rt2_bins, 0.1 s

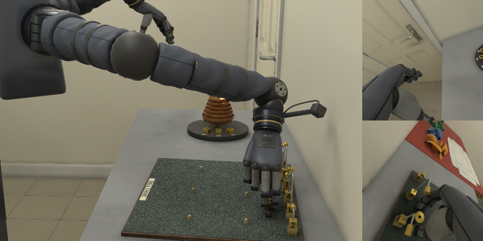R 373 -680 33, 0 0 -100, -65 -76 0, 31, tips 15 24 125, 24 70 125, 6 70 126, -10 41 66, -21 39 59. L 484 105 247, 0 0 -100, -100 0 0, 96, tips 15 12 123, 21 -106 124, 4 -106 125, -13 -107 122, -28 -104 102. Base. Camera -248 -1460 491, 45 85 -29, 88 -47 0

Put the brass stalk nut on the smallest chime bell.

0 128 128 128 128 128 128 199 128 128 128 128 126 128 128 126 128 128 128 128 128 128 128 128 128 128 128 128 128 0 128 128 128 128 128 128 128 128 128 128 128 128 128 128 128 128 128 128
